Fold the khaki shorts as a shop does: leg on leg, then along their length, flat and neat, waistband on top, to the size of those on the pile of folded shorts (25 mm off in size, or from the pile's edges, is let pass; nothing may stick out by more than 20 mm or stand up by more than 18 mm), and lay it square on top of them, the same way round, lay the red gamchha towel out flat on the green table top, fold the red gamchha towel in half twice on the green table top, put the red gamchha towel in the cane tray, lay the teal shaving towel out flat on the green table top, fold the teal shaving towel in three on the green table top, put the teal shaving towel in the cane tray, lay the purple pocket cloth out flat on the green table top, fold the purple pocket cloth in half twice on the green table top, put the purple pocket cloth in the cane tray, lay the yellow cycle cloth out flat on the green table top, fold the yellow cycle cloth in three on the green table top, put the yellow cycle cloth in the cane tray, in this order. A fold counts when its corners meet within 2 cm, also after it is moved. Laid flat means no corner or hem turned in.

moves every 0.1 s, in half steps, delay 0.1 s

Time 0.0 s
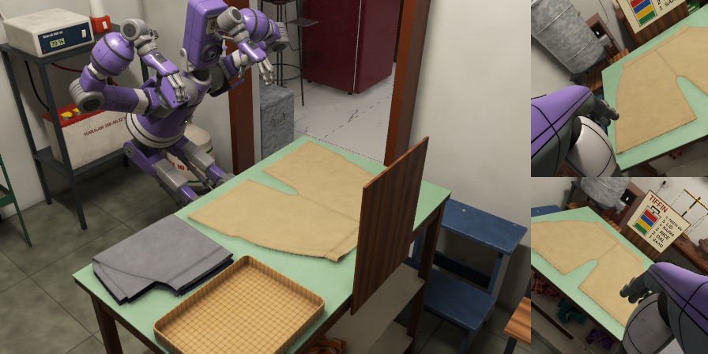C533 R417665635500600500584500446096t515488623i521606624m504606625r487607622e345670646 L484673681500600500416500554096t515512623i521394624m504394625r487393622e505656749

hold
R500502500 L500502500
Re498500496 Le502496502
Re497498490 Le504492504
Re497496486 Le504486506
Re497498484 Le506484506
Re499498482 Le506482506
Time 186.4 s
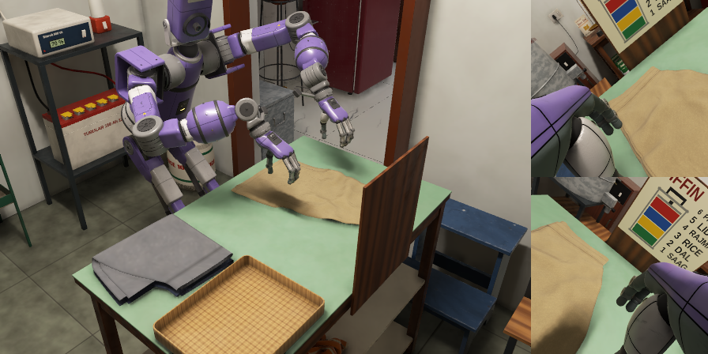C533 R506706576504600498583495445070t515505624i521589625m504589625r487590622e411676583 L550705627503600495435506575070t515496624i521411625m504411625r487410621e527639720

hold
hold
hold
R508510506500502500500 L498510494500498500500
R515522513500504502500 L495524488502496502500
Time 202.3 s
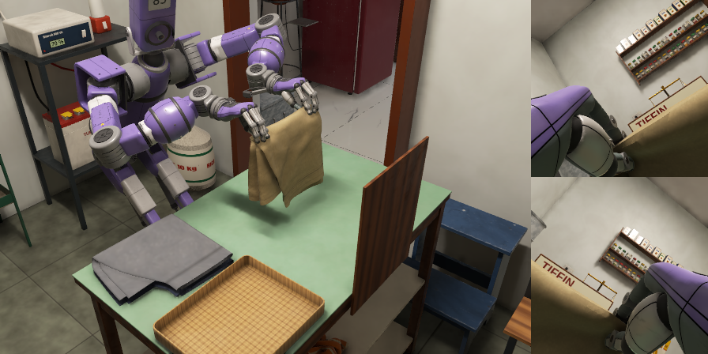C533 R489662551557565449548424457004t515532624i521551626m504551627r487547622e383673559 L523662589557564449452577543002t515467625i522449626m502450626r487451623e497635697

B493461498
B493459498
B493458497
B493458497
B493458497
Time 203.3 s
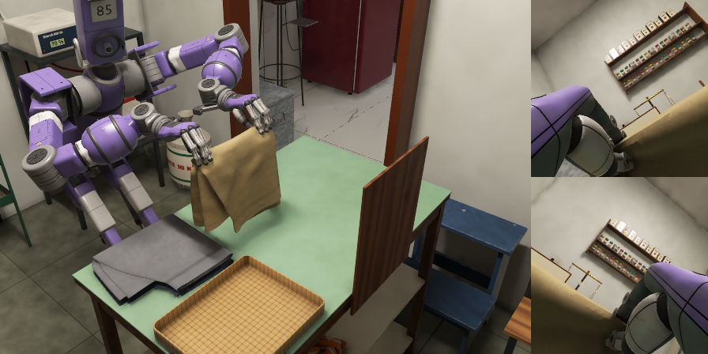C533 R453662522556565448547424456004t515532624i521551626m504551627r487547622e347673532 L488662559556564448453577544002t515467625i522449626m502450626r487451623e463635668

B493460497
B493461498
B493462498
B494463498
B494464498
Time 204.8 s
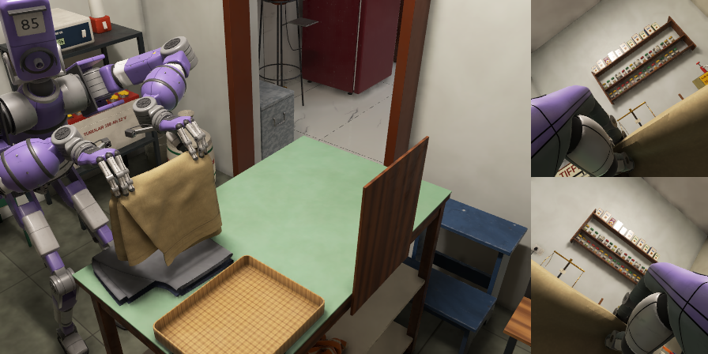C533 R413662492555565447547424455004t515532624i521551626m504551628r487547622e307673504 L448662528555564447454577544002t515467625i522449626m502450626r487451623e426635638

B498490499
B499493500
B499495500
hold
hold
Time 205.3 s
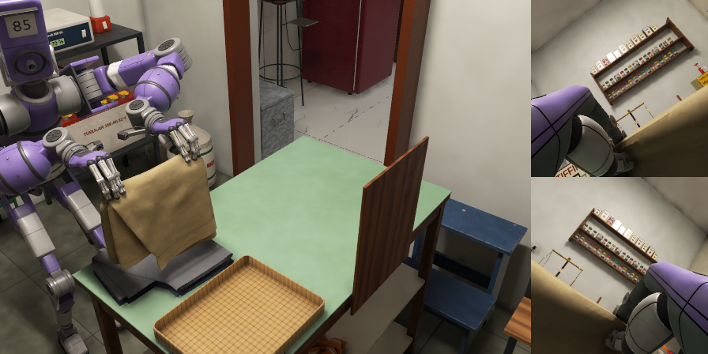C533 R410662489555565447547424455004t515532624i521551626m504551628r487547622e303673501 L445662526555564447454577545002t515467625i522449626m502450626r487451623e423635635

hold
hold
hold
hold
L500500500
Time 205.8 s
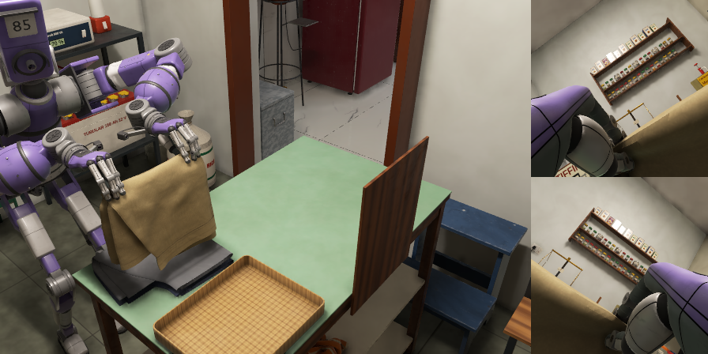C533 R410662489555565447547424455004t515532624i521551626m504551628r487547622e304673501 L445662526555564446454577545002t515467625i522449626m502450626r487451623e423635635

hold
R500500500
hold
hold
hold
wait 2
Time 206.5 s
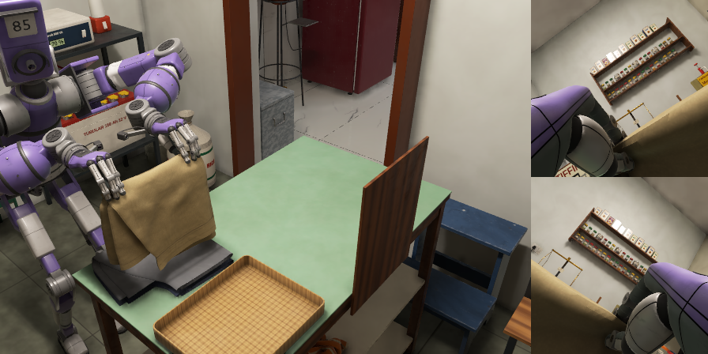C533 R410662489555565447547424455004t515532624i521551626m504551628r487547622e304673501 L445662526555564447454577545002t515467625i522449626m502450626r487451623e423635635

hold
hold
R504500496 L504500496
R509500489 L509500489
R517500481498500498500 L517498483498500498500
R523498477 L523498479
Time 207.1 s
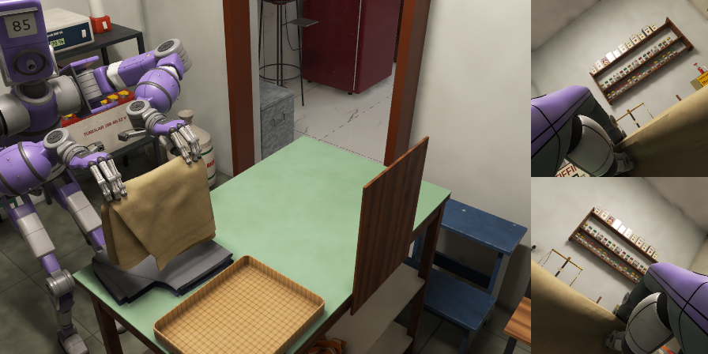C533 R412662487555564447546423456004t515533624i521551626m504551628r487547622e305673502 L447662524555564446454577544002t515467625i522449626m502450626r487451623e423636634

R525500474498500496500 L527498474496500496500
R525498474498500496500 L527500474e499508478
R523500475496500496500 L525500476e497504478
R522498473 L525500474498500498500e497506476
R524500472498500498500 L525500474498500496500e497506480
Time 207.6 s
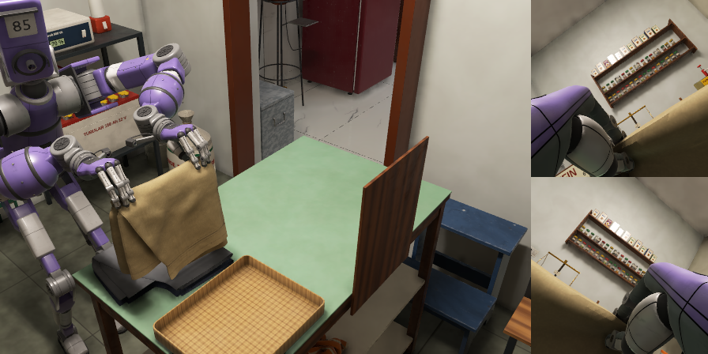C533 R418662481557562445545421457003t515533624i521551626m504551628r487547622e309674503 L453662517556562445456579543002t515467625i522449626m502450626r487451623e422638628

R525498474498500496500 L527500476496500496500
R525500474 L525500476
R525500474496500496500 L525500476498500498500
R525498474 L525498476498500496500
R523500477498500496500e518494507 L527498476496500496500
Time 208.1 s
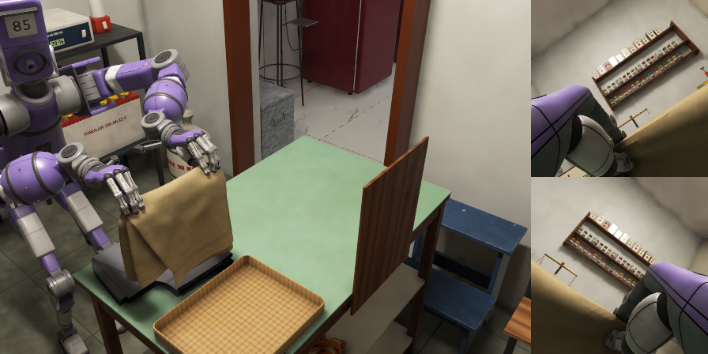C533 R425662474558559444543420459003t515533624i521551626m504551628r487547622e314674505 L460662510558559444458581541002t515467625i522449626m502450626r487451623e422641622

R525498474498502496500 L527500476
R525498474 L527500474498500498500
R527500474498500498500 L529502474e490508471
R528500470 L530500472
R528504472 L529502474
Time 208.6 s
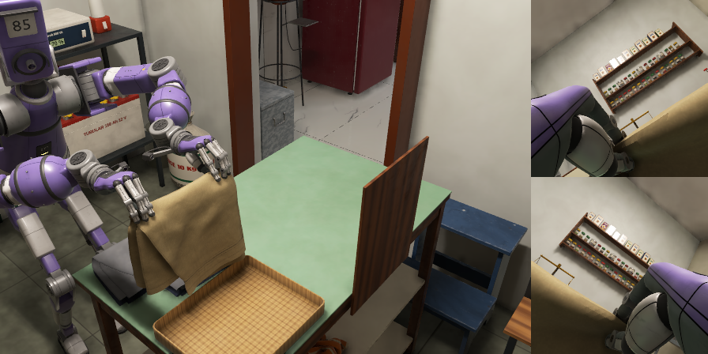C533 R432662467559558443541418460003t515533624i521551626m504551628r487547622e320672508 L467662503559558443459582540002t515467625i522449626m502450626r487451623e419643614

R523506479 L523506481
R511514487 L513516489
R500522498 L502524498
R492530504 L494530506
R488528509 L491524511
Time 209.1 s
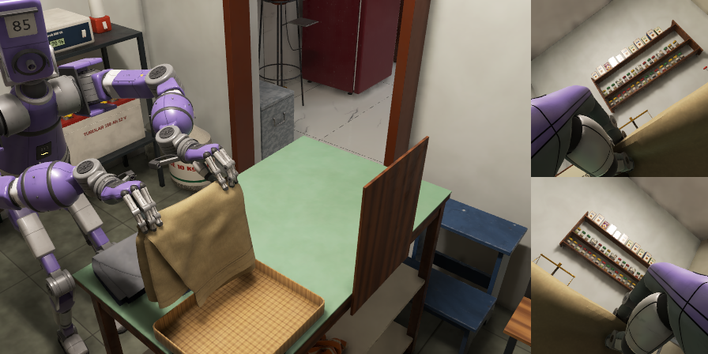C533 R434667465559558443541418460003t515533624i521551626m504551628r487547622e322675509 L470667501559558443459582540002t515467625i522449626m502450626r487451623e419648611

R483520515e477512489 L483520517e509502517
R475516522 L477516523e509494521
R473512526 L474514528
R473514524 L475514526
R477522519 L479520521
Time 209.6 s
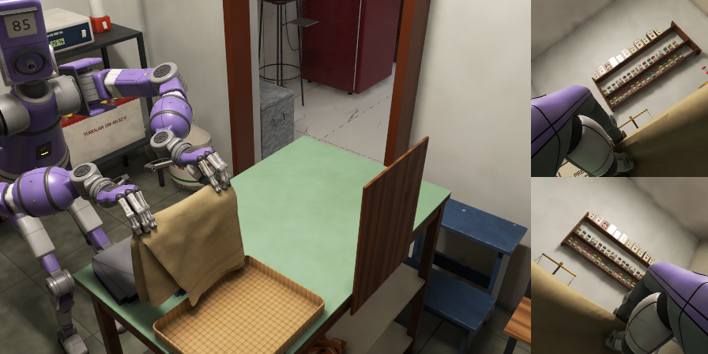C533 R429672470559557443541418460003t515533624i521551626m504551628r487547622e316678507 L464672506559558443459582540002t515467625i522449626m502450626r487451623e422648617

R483524517 L483524517
R485528513 L485528515
R485528513 L487530515
R485532513 L487530515e504510508
R485532513 L487532513e504508504
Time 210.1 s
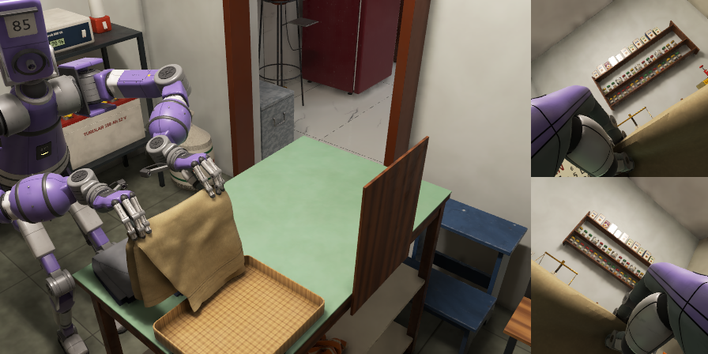C533 R425679474559557443541418460003t515533624i521551626m504551628r487547622e312684507 L460679510559558443459582540002t515467625i522449626m502450626r487451623e423651620

R485530513 L487530513
R485528513 L485530515
R483526517 L481526519
R481522519 L481522519
R477520519e480506495 L479520521
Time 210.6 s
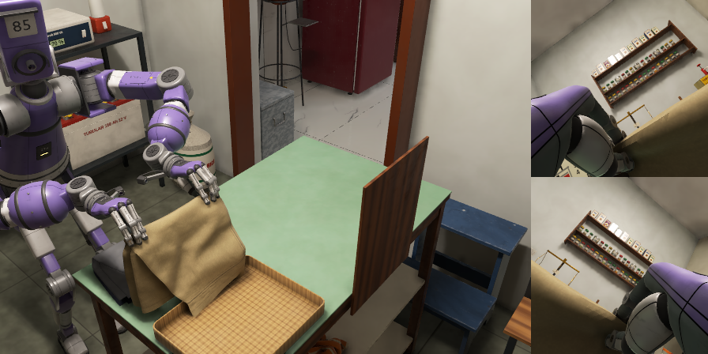C533 R421686478559557443541418460003t515533624i521551626m504551628r487547622e307689507 L456686514559558443459582540002t515467625i522449626m502450626r487451623e425654622

R477520519e478506495 L479520521
R477518521 L477520521
R477520521 L479518521e502502508
R477518519 L479518521
R477518519 L477516521
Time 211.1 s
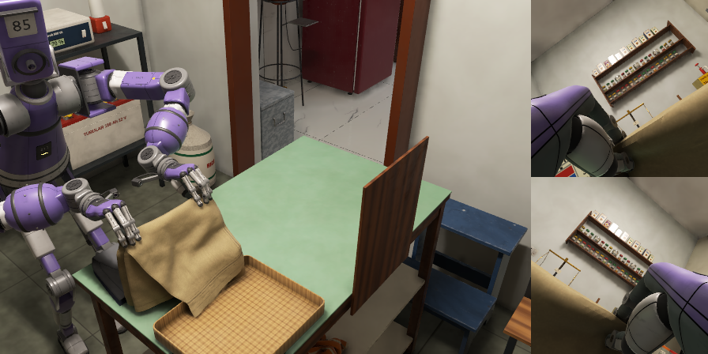C533 R415691483559557443541418460003t515533624i521551626m504551628r487547622e302692506 L450691519559558443459582540002t515467625i522449626m502450626r487451623e426655625

R477518521 L477518523
R477516521 L479516523
R481512517 L481514519
R485508513 L487508513
R492504506 L494504506
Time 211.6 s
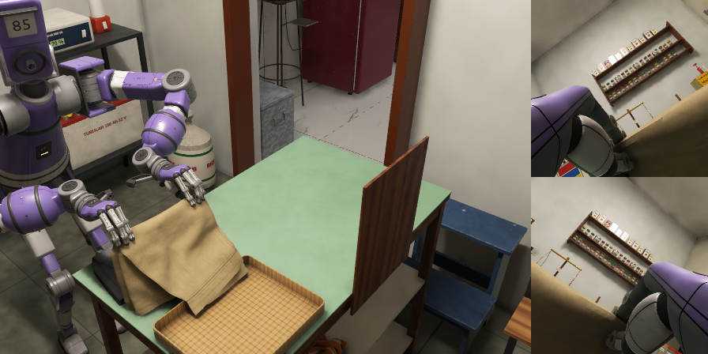C533 R410695488559557443541418460003t515533624i521551626m504551628r487547622e298695507 L445695524559558443459582540002t515467625i522449626m502450626r487451623e426658628

hold
L500500502
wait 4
R496504504 L496504504
R490508509 L492508508e500500500
R485516513 L487514513e500502500
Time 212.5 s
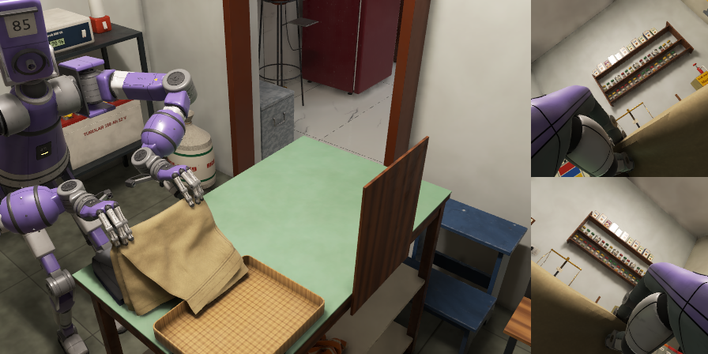C533 R409696489559557443541418460003t515533624i521551626m504551628r487547622e297696507 L444696525559558443459582540002t515467625i522449626m502450626r487451623e427658629

R481520515 L483518517e500506502
R479520517 L481520519
R479522519 L481522519
R479524519 L481524519
R481522517e486508499 L481522519
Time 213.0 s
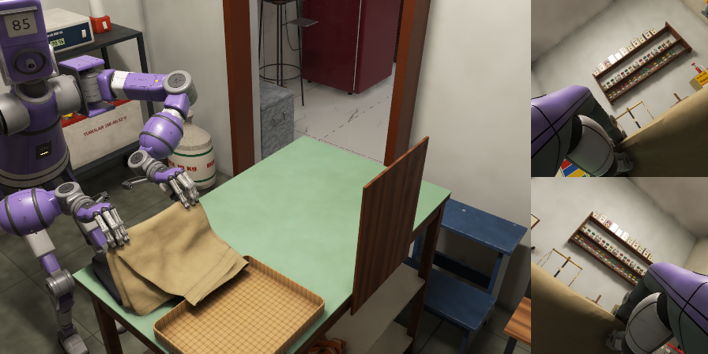C533 R405701494559557443541418460003t515533624i521551626m504551628r487547622e293699508 L440701530559558443459582540002t515467625i522449626m502450626r487451623e427661630

R481522517 L481524519
R481522517 L481522519e500510500
R481522517 L481520519
R481524519 L481522519
R481522519 L483524519
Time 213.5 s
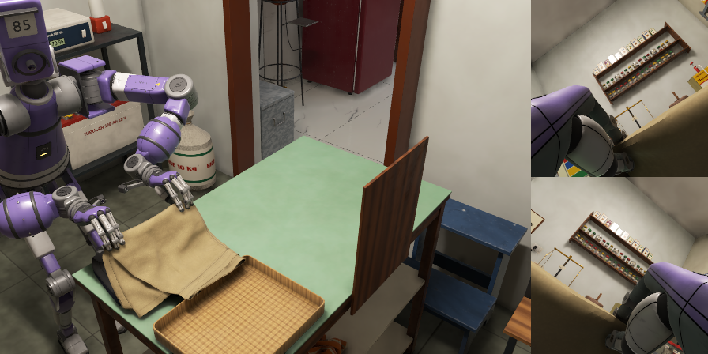C533 R400707498559557443541418460003t515533624i521551626m504551628r487547622e290702509 L435707534559558443459582540002t515467625i522449626m502450626r487451623e427664631

R481524517 L483524517
R481524517 L481524517
R481524517 L481524517
R481522517 L481522519
R481524517 L481524519
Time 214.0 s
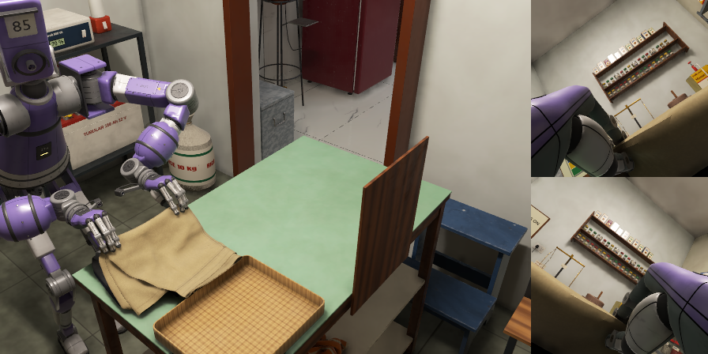C533 R395713503559557443541418460003t515533624i521551626m504551628r487547622e286705511 L430713539559558443459582540002t515467625i522449626m502450626r487451623e427669632

R481524517e488506505 L481524519e499530510
R481524517 L481524517
R481522517 L483522519
R481524517 L483522519
R479524519 L481524519e497528510
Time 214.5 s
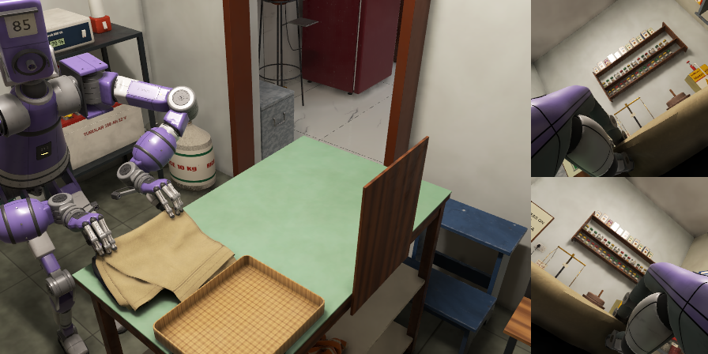C533 R390719507559557443541418460004t515533624i521551626m504551628r487547622e283708513 L425719544559558443459582540002t515467625i522449626m502450626r487451623e427675633

R481520517 L483522517e495536514
R485518515 L485518515
R488512509 L489512511
R492508504 L494506506
hold
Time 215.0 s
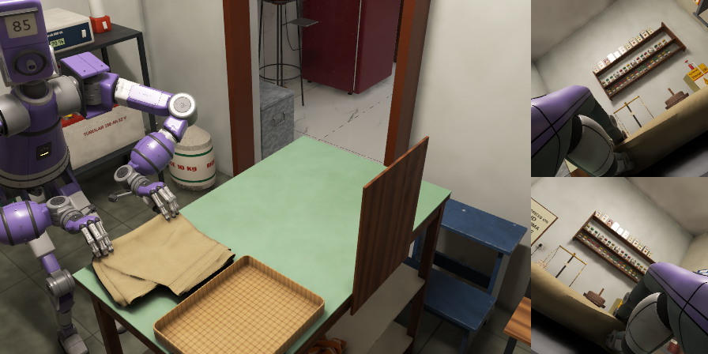C533 R386724511559557443541418460004t515533624i521551626m504551628r487547622e280710514 L421724547559558443459582540002t515467625i522449626m502450626r487451623e426681636

L500500502
hold
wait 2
R498500502 L498502504
R498502506 L498504506
R497504510 L497504510498500498500
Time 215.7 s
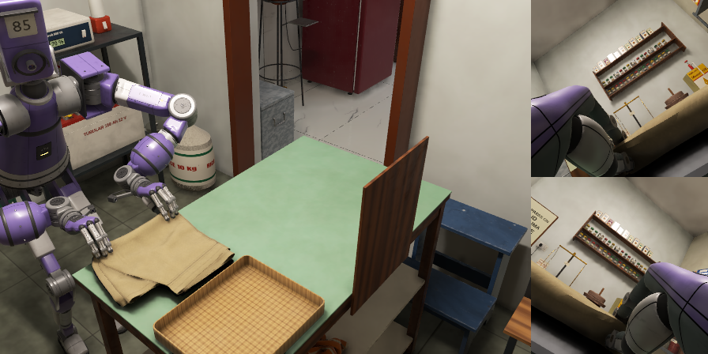C533 R386724512559557443541418460004t515533624i521551626m504551628r487547622e280710514 L421724548559558443459582540002t515467625i522449626m502450626r487451623e426681636

R495506512 L495506512e497516514
R493508514 L495508514e497518520
R493508514498500498500 L495508514e497518520
R495508514 L495508516
R495508512 L495508514500500498500
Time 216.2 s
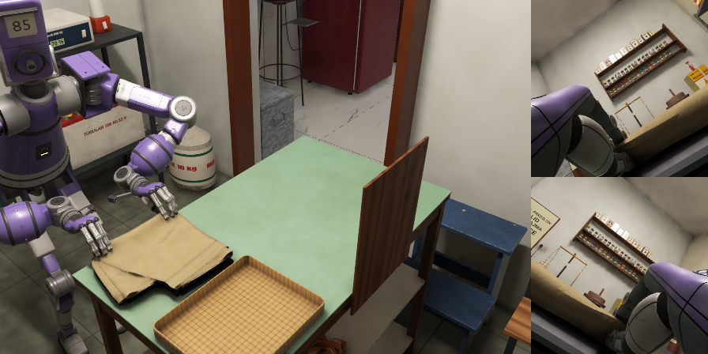C533 R385726515559556442540417461004t515533624i521551626m504551628r487547622e280712516 L420726551559557442459582539002t515467625i522449626m502450626r487451623e425685640

R497506510 L497506512
R496504508 L497506510
hold
hold
hold
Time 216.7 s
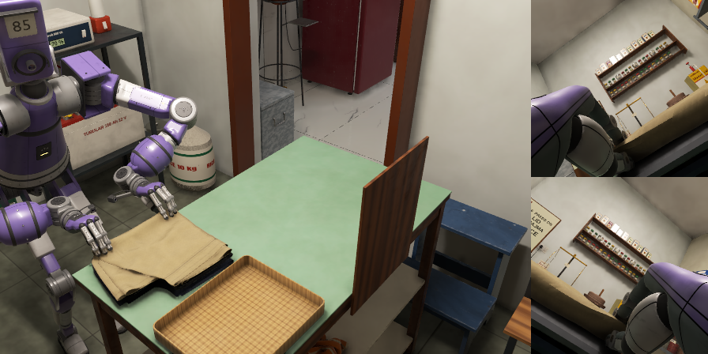C533 R384727517559556442540417461004t515532624i521551626m504551628r487547622e280713517 L419727553560556442460583539002t515467625i522449626m502450626r487451623e425686641

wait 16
R500500504 L502500506
R500500508 L502500508
hold
hold
L500502502
hold
Rt504535485 Lt504461482i497523489r500502499
Rt502526490i499486493m501493494r500505500 L500500502t503471488i498514493m502505496r500497499
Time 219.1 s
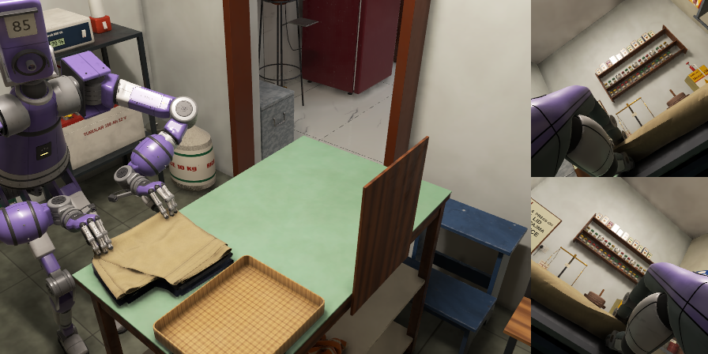C533 R384727518559556442540417461004t515532624i521551626m504551628r487547622e280714517 L419727554560556442460583539003t515467625i522449626m502450626r487451623e425686642

R498500500t501508498i500505500m500506498r500512500 L500500504t501491496i499497499m502492499r500488500
Rt500495500i499514500m500515498r500519500 Lt500506499i499485500m501487499r500485499
Rt499492501i497516500m500515499 Lt499509499i497483499m501487499r501488499
Rt499489501i497515499m501513499r500511500 L498500500t499511500i498485498m501486499r501491499
Ri499507499m501505499 Lt499509500i499493499m501492500r500494500
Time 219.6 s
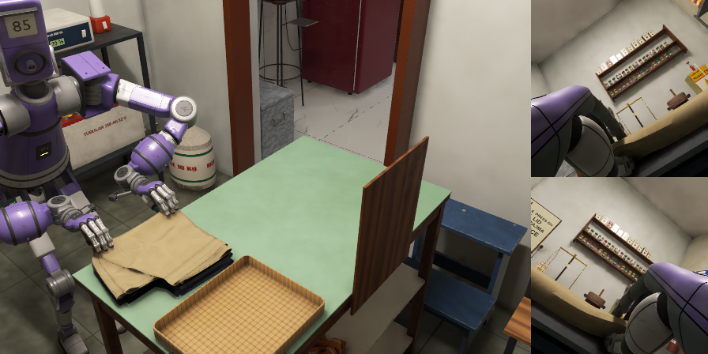C533 R384727518559556442540417461023t515529624i521567626m504568625r487566622e280714517 L419726554560556442460583539022t516470623i521433625m504435625r488435621e425686642

R500500500t499493500i499502500m500501500 Lt499508501i500499500m500497501
Ri500498500m500499500 Lt499508501i501502501m500501501
Rt499494500m500499500 Lt499508502
Rt499495501m500499500 Lt499508502
hold
L500504500500500500500
R500502502 Lt499508501
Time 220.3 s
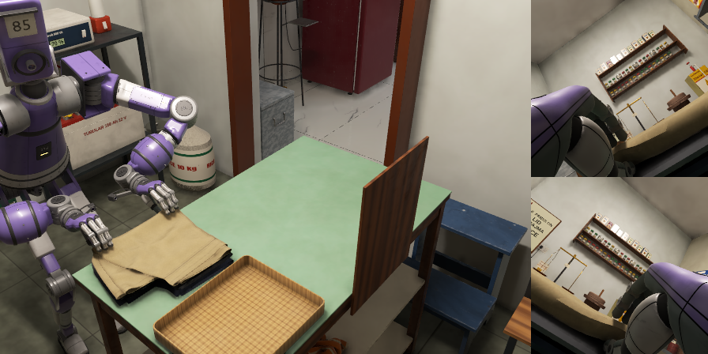C533 R384726518559556442540417461027t515526624i521568625m504568625r487568622e280713517 L419726554560556442460583539027t515473624i521432625m504432625r487431622e425686642

R496502504 L496504504
R492502508t500495501e498498498 L492504508
R487502513e496498498 L487504513t499508501
R485500515 L483504515e497512512
R483500515 L483504517502500502500t499508502e495516518
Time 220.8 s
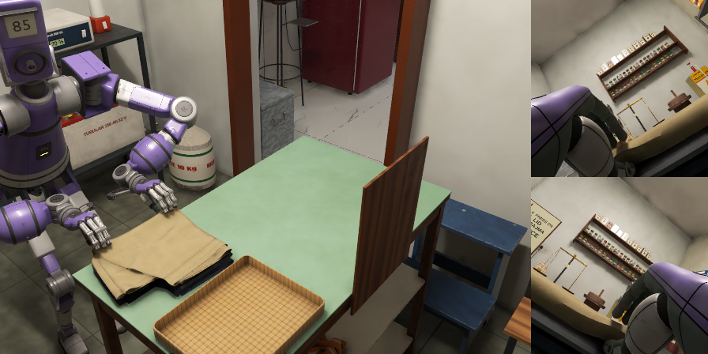C533 R381726520559556442540417461028t515525624i521568625m504568625r487568622e279713517 L417726556560556442460583539027t515474624i521432625m504432625r487431622e425687643

R485500515t500496501 L485504517e495516516
R485500517t500497501 L483502515t500508502
R485500515502500502500t500499500 L483500513t500501500
R483498515t500503499 L483498515t501495499
R485498513t500504499 L485498515500500502500t501494499e495510516
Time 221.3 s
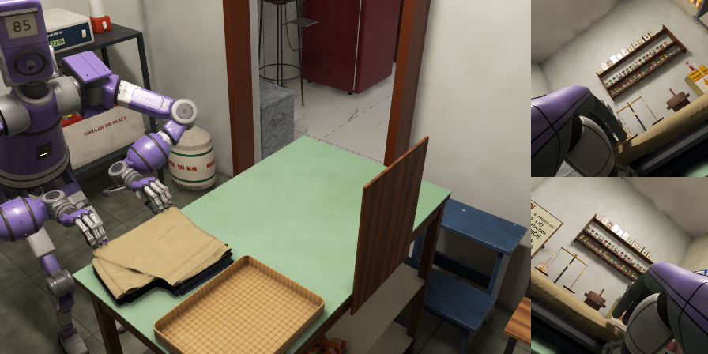C533 R377726524559557443541418460031t515522625i521568625m504568625r487568622e277714518 L412726561559557443459582539033t514479626i521432625m504432625r487431622e424690646

R489498513 L489498513t501495499e493514518
R492498508t500502500 L492500508e495512516
R496500504
hold
hold
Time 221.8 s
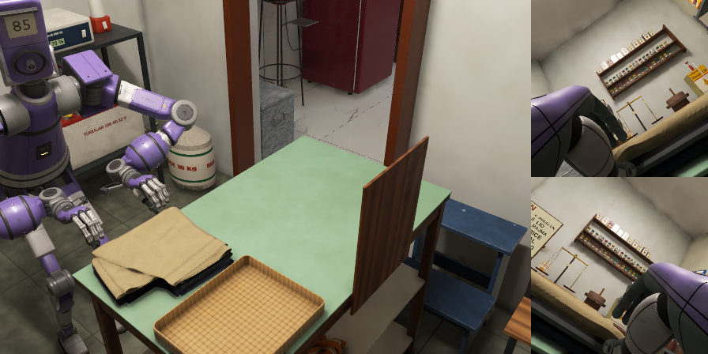C533 R376726526559557443541418460027t515526624i521568625m504568625r487568622e276715518 L411726562559557443459582539028t515475625i521432625m504432625r487431622e423692649

hold
R500492500504500506500 L498490500506500506500
R498482502511500511500 L498480502513500511500
R498470502517500517500 L498470502517500517500
R502466502523500523500 L500468500521500523500
R508468498526500527500e535478480 L504468496524500527500
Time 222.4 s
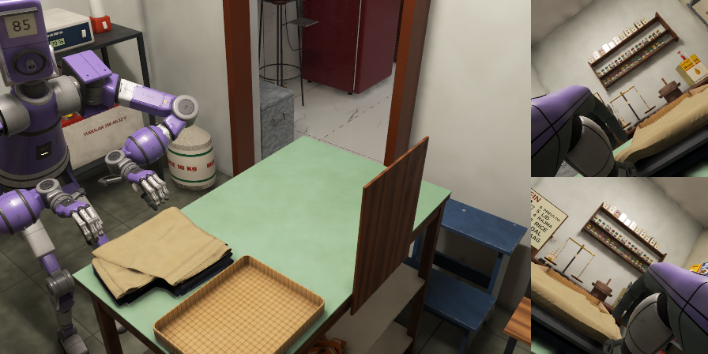C533 R375721527552570450550428451027t515526624i521568625m504568625r487568622e278712516 L410721563552569450450572548028t515475625i521432625m504432625r487431622e425687651

R512474497526500527500e543476479 L508474492526500527500
R520480493524500527500 L515480487526500527500
R527480490526500527500 L521482483526500527500e512448497
R533486486526500527500 L527486480526500527500e510448495
R537490486526500527500 L529488476526500527500e507454490
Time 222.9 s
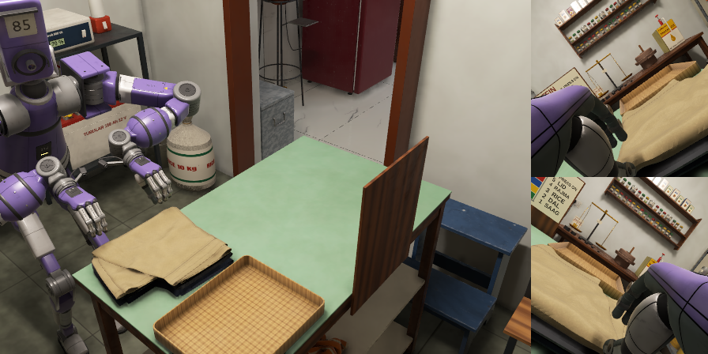C533 R380717525533589468564454438027t515526624i521568625m504568625r487569622e290706512 L414717560533589468436546562028t515475625i521432625m504432625r487431622e428674650

R539496486526500527500 L531494476526500527500e505462490
R541500486526500527500 L533500476526500527500e505468488
R543506485526500527500 L535508476526500527500e503474480
R541512488524500525500 L533514476524500527500e503482480
R530518492519500519500 L523520483519500521500e501490480
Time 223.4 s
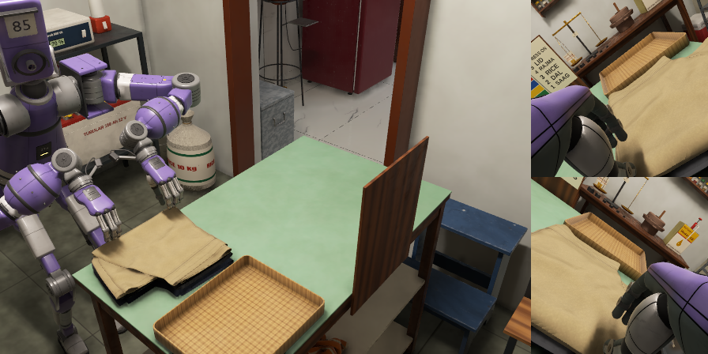C533 R390718522510599490571485431027t515526624i521568625m504568625r487569622e305702512 L421718554511599490429515569028t515475625i521432625m504432625r487431622e429667646

R516526495515500515500 L513526489513500515500
R506528498 L504530496506500508500
R502528500 L500528500502500504500
R500518500 L498518502
hold
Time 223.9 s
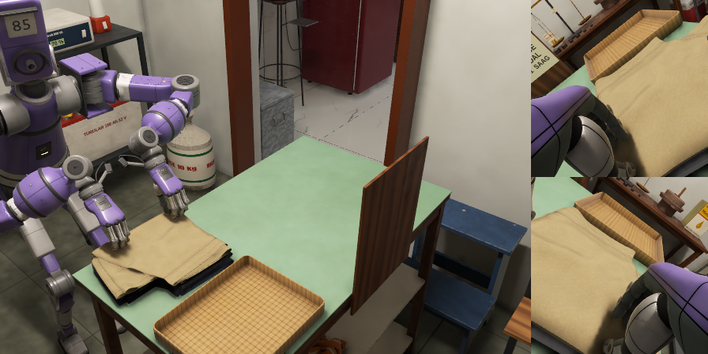C533 R392724522504600496571495430027t515526624i521568625m504568625r487569622e306703513 L423724553503600496428505569028t515475625i521432625m504432625r487431622e428668644

hold
hold
R500504500 L502504500
R500508500 L502508500
R500512500 L500512500
R500514500 L500514500t499500500
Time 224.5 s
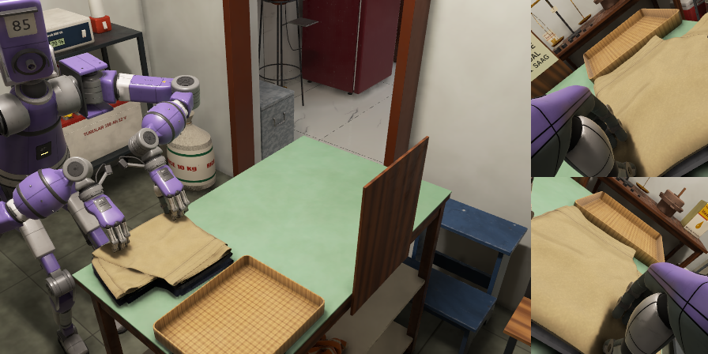C533 R392725522504600496571495430027t515526624i521568625m504568625r487569622e306703514 L423725553504600496428505569028t515474625i521432625m504432625r487431622e428669644

R500512500 L500514500
R500510500 L500514500
Lt501501500
Ri501500500
hold
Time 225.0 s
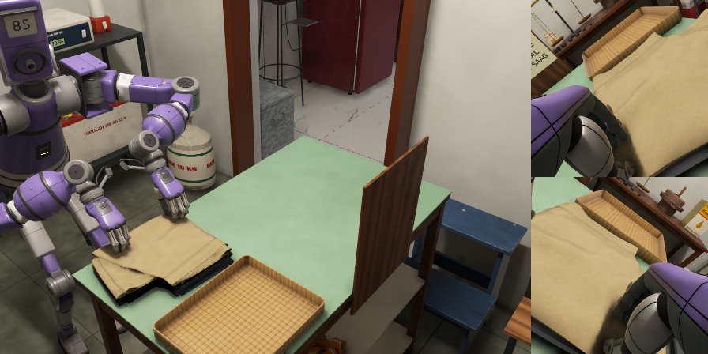C533 R392727522504600496571494430027t515526624i521568625m504568625r487569622e305704514 L423727553504600496428505569027t515473624i521432625m504432625r487431622e428670644

hold
R500494498 L500496500t501502500
R500482500 L498484500
R500472500 L500472500
R500466500 L498466498
R494470494 L494470492e502480492
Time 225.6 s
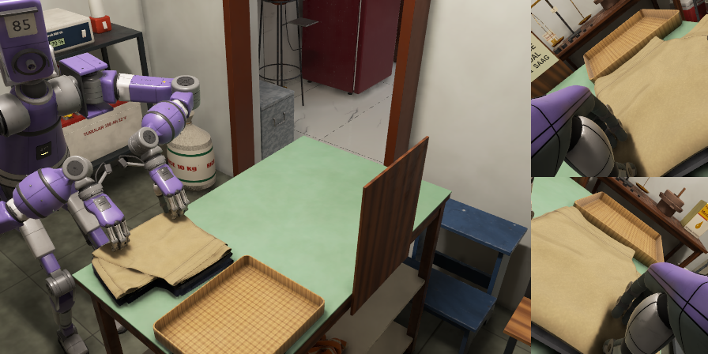C533 R392722522504600496571494430027t515526624i522568625m504568625r487569622e307702513 L423722553503600496428505569028t516475624i521432625m504432625r487431622e428668644

R487478487 L485480485t500499500
R479486477 L474488475
R474490471 L466490468
R472496470 L464494466
R472500470e463490484 L466498468
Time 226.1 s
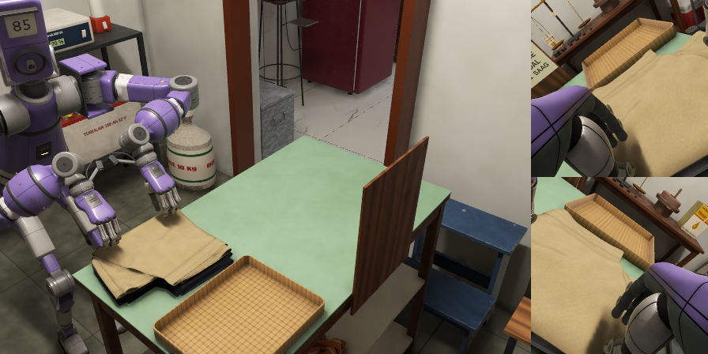C533 R386718516504600496571494430027t515526624i522568625m504568625r487569622e301701510 L416718547504600496428505569027t516474624i521432625m504432625r487431622e428666635

R472504472 L468502468
R474506473 L472506472
R481506479 L478508475
R485506485 L485506483e495498476
R494504492 L491504490
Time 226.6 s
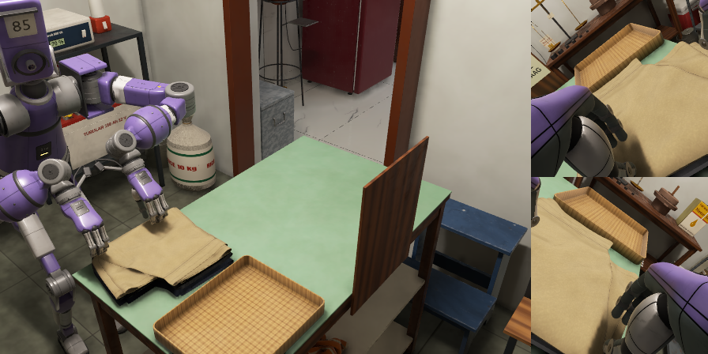C533 R381720510504600496571495430027t515526624i522568625m504568625r487569622e293699508 L409720540504600496428505569027t516474624i521432625m504432625r487431622e426667626

hold
R500500500
L500500500
hold
L500504500
L500508500
L500514500
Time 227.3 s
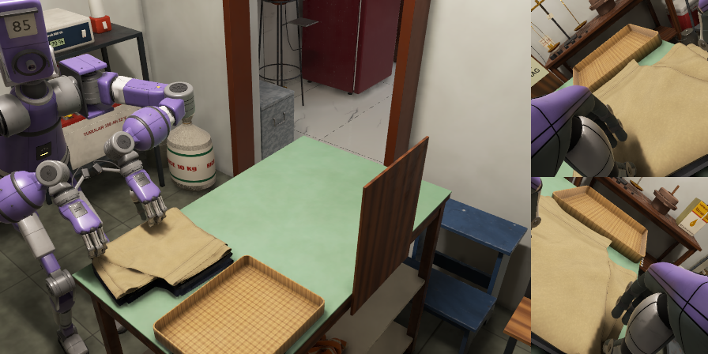C533 R380720510504600496571494430027t515526624i522568625m504568625r487569622e293700508 L409721540504600496428505569027t516474624i521432625m504432625r487431622e426667626

L500516500
L500518500
L500518500
L500520500
L500518500
